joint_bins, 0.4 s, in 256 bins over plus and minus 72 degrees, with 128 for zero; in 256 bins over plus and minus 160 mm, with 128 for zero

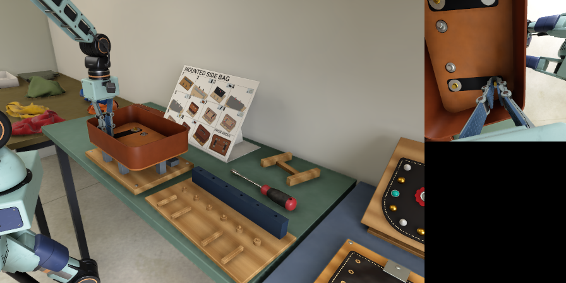R joints -28 7 13 126 -2 47 100, 299 231 102, -1 -1 -100, -84 -55 1, 10. Torso joints 320. Base. Camera 276 -727 477, 36 84 -41, 92 -39 2

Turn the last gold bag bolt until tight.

122 127 121 129 130 127 204 13 128 128 128 128
